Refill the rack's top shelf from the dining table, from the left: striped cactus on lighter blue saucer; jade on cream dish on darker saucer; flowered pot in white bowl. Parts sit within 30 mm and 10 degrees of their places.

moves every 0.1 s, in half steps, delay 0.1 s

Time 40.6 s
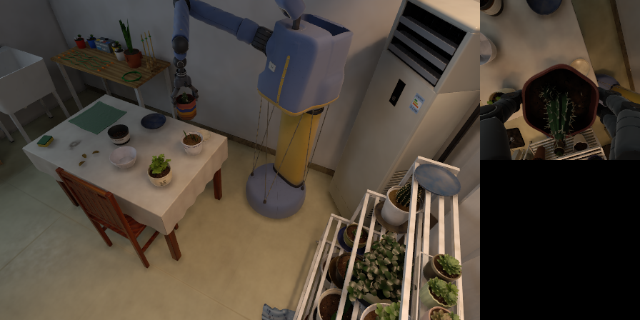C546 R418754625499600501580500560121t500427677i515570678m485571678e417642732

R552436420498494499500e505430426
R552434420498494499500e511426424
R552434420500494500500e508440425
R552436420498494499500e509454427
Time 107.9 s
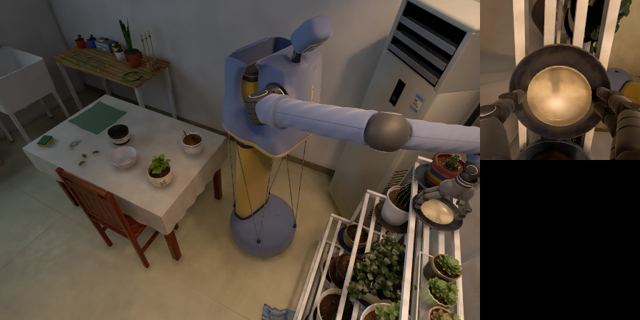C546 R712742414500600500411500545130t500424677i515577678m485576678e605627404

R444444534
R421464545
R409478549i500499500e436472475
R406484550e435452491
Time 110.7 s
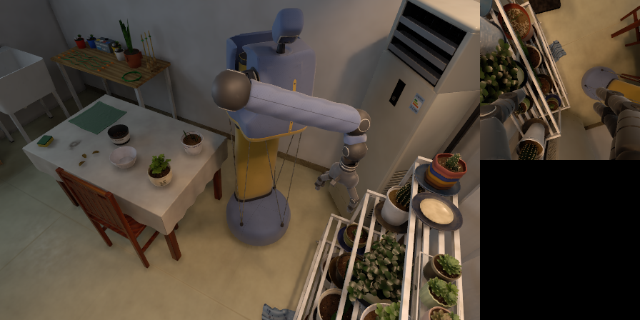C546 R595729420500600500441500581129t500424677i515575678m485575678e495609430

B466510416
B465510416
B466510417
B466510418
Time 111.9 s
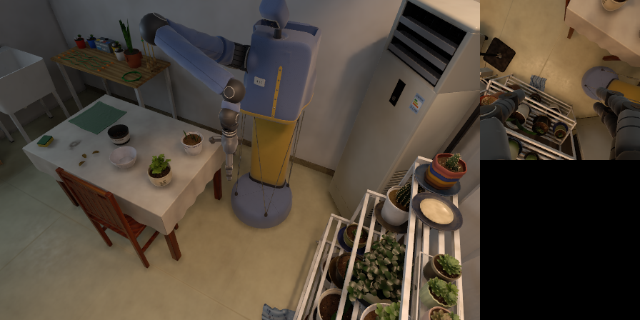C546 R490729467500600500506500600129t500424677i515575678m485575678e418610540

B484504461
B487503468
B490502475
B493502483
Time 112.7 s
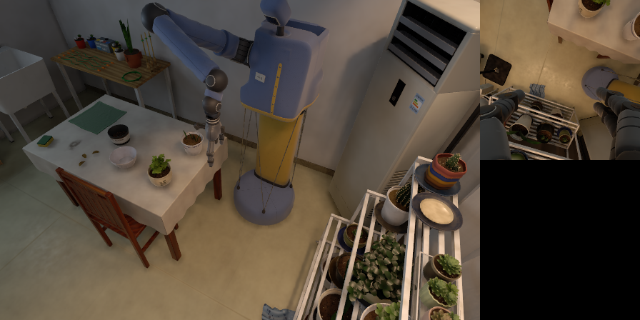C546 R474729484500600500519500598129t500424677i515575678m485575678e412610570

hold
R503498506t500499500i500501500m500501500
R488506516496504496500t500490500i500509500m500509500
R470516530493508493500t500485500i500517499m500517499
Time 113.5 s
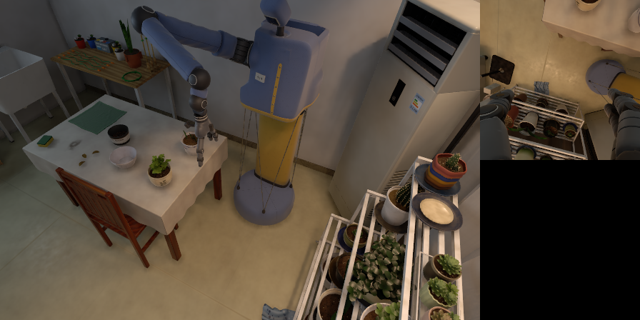C546 R462736494510599492527505596152t500404674i515596674m485596674e396618586

R441536560487516482500t500497499m500501500
R439534558487514482500
R438536557487514482500
R437538558485514484500e444578638
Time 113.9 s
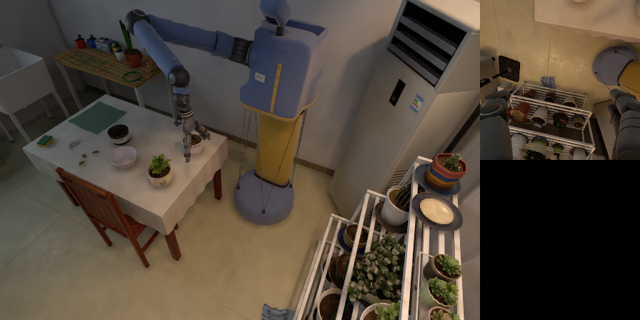C546 R448744507521596480539511591152t500400672i515598673m485599673e379630612

R438536560486514485500e456574638
R438536560488514484500e464580641
R436538561487514482500e474588649
R434538561485514481500e485586655
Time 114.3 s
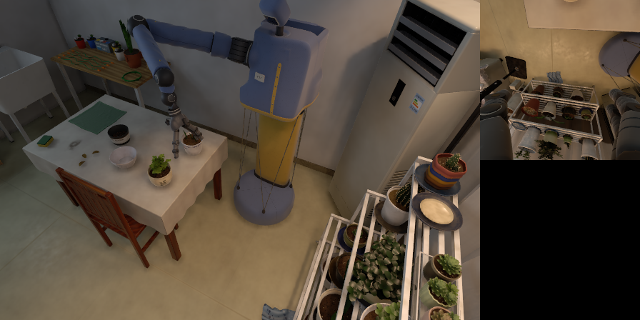C546 R434753519530590468550514585152t500400672i515598673m485598674e369646642

R434538564485516481500e498584651
R434540564485516484500e508582648
R431542563485516484500e518580644
R429542565485516481500e526576641
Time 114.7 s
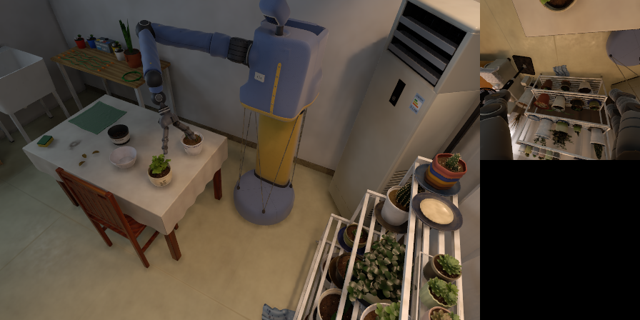C546 R418762533537581455561516577152t500400672i515598673m485598674e367664674

R426544568484518479500e538572633
R425544569482518481500e544564625
R425544569482516481500
R425544569484516479500
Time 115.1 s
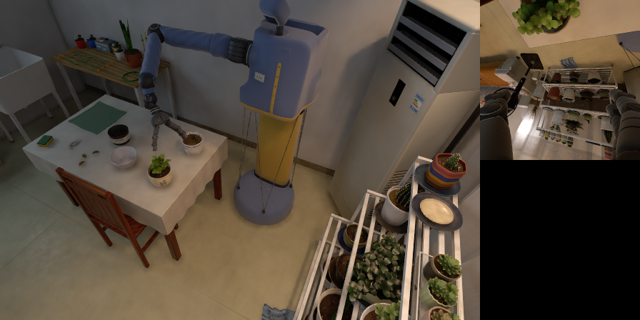C546 R402772547541569441573514567152t500400672i515598673m485598674e375679702

R425546569484518479500
R425546569485518481500e541532568
R426546570484518482500
R431544563481518479500
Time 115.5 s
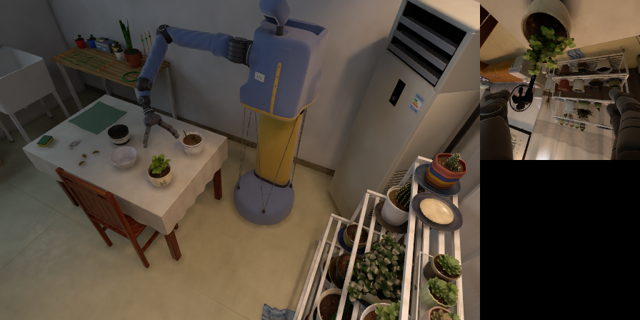C546 R385782562542556428582509556152t500400672i515598673m485598674e384686720

R441544557481520477500
R450546546483520478500
R456554541484518482500
R462560532489512488500
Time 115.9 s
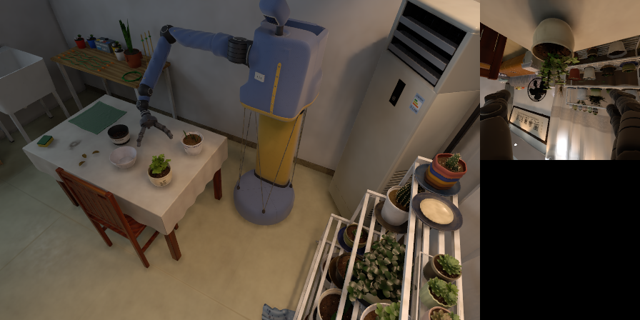C546 R372792573539539417590502543152t500400672i515598673m485598674e388689726

R471566524495506494500
R478566515
R485566508
R493568501
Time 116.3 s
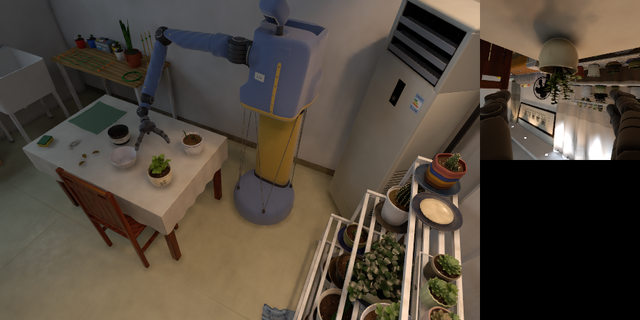C546 R365807578538534414592500540152t500400672i515598673m485598674e382688716

R499566496
R505554493
R507540493e485532454
R507518496
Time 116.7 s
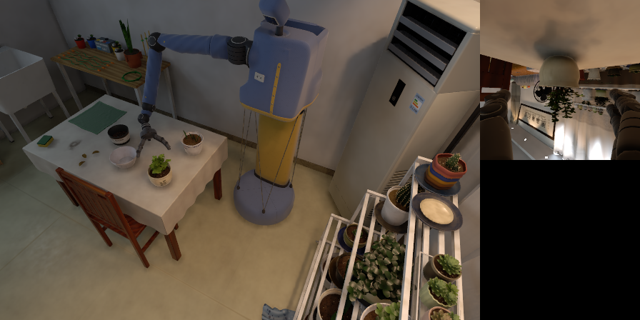C546 R364821577538534414591500540152t500400672i515598673m485598674e374690699

R504504502
hold
hold
hold
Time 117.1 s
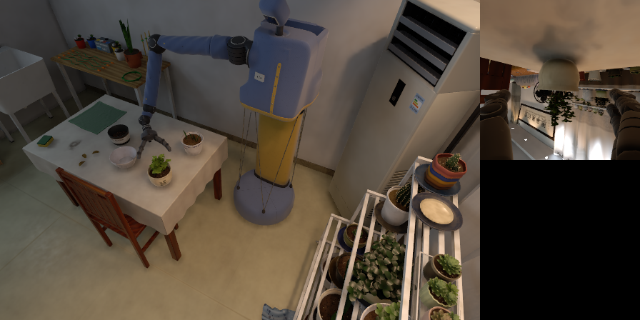C546 R365822577538534414592500540152t500400672i515598673m485598674e373693697

hold
R501494501
hold
hold
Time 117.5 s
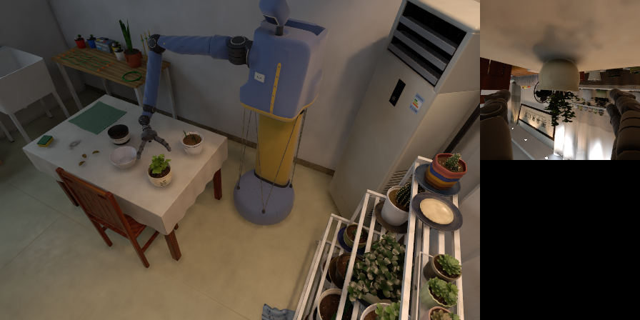C546 R365822576538534414592500540152t500400672i515598673m485598674e373693697

hold
R509502483
R517510463e491522470
R525516442e492530467
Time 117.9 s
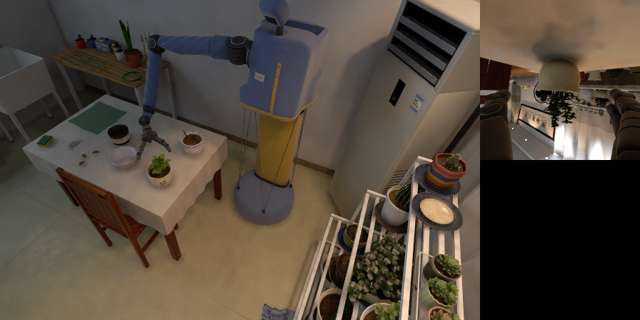C546 R366823574538534414592500540152t500400672i515598673m485598674e373693696

R531522433e492538461
R534524425e493546460
R534526425e495546459
R533524426
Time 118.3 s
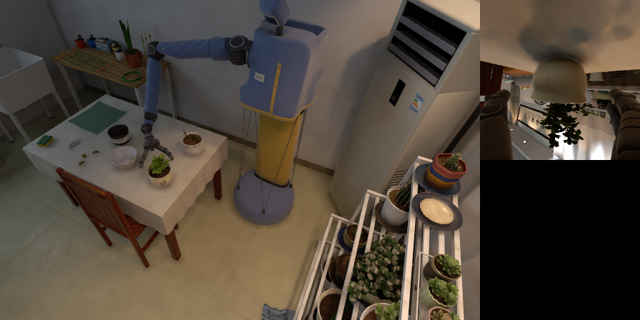C546 R372829559538534414592500540152t500400672i515598673m485598674e372700689

R530520432
R525516444
R519512461
R511504482
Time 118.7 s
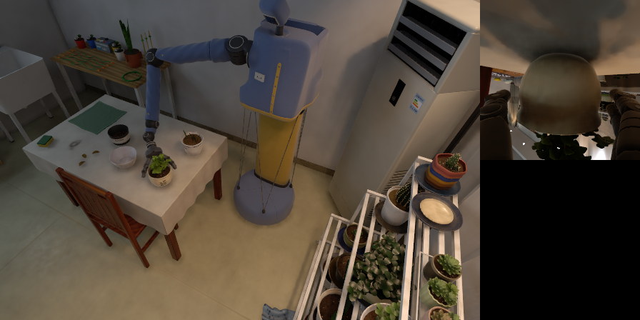C546 R377834545538534414592500540152t500400672i515598673m485598674e370707679

R506498495
hold
hold
Rt500511504i500493504m500491504
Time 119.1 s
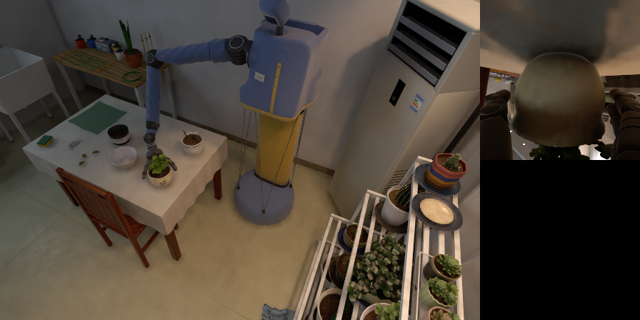C546 R378835544538534414592500540152t500400672i515598673m485598674e370708677

Rt500515505i500490505m500487505
Rt500513504i500490504m500488504
Rt500505501i500490502m500491502
Rt500499500i500487501m500487500
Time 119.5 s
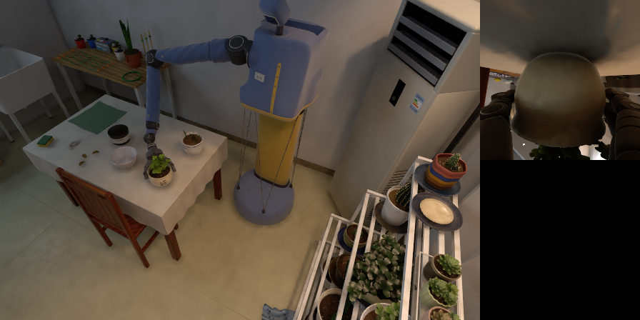C546 R378835544538534414592500540152t500413677i515589678m485587678e370708677

Rt500499500i500488500m500488500
Rt500506500i500489500m500489500
Rt500511500i500502500m500502500
Rt500511499m500504500
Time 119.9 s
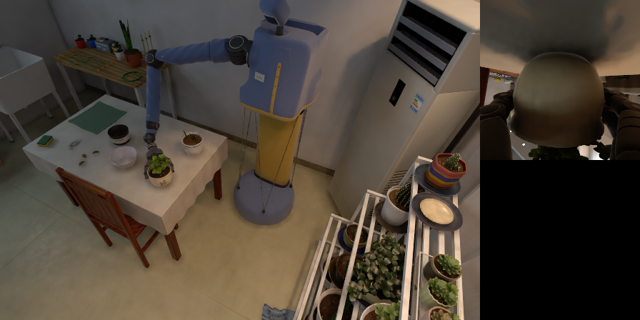C546 R379835544538534414592500540138t500416677i515576678m485576678e370708677

Rt500503502i500493501m500493501
Rt500515505i500481502m500481502
Rt500528505i500471502m500470502
Rt500535504i500472502m500472502
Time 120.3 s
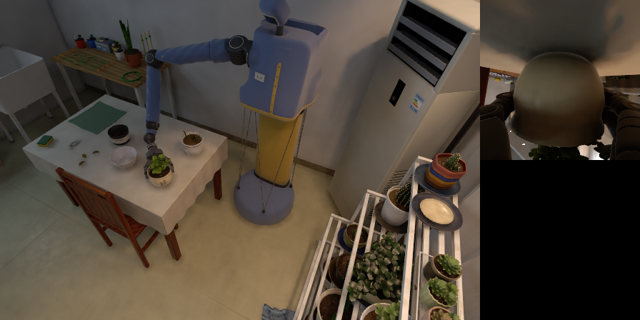C546 R379835544537534414592500540135t500418678i515576678m485575678e370708677

Rt500537503i500471502m500471502
R500486500
R501466499
R507440493t500534503i500470502
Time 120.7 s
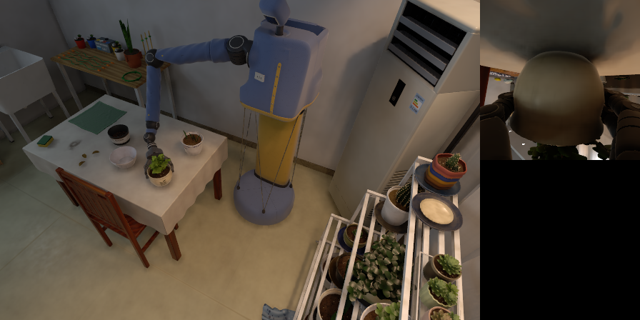C546 R378834544537534414592500540132t500421678i515576678m485574678e370708677

R518412484500500500500
R528398474500502500500e500454530
R540396461500506500500
R549404450500510500500
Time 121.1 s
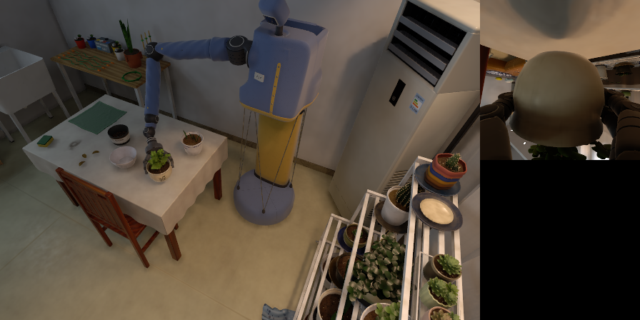C546 R382817540536535413592500538132t500421678i515575678m485574678e370699685

R551408446499510499500
R552412444497508500500
R552410444499508501500
R553410446500508500500
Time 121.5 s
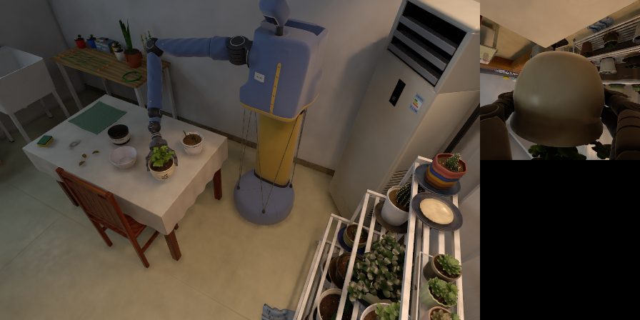C546 R392799527529535411595500531132t500421678i515575678m485574678e371695688

R556410446499508499500e495484488
R555410444497508500500e494486481
R555412444499508499500e493486477
R552412444500508500500
